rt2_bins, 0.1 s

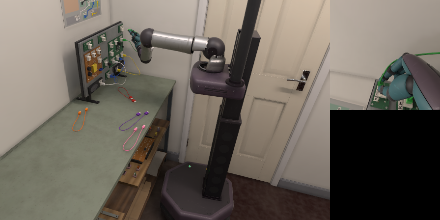R 630 -437 1200, 77 -11 62, -8 -99 -9, 0, tips 13 34 125, 19 52 126, 6 45 62, -10 43 56, -22 42 50. Base. Camera 120 1258 1667, 11 -84 -53, -98 -17 7

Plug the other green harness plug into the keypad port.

0 131 128 127 126 128 128 255 128 126 129 128 130 129 128 128 128 128 128 128 128 128 128 128 128 128
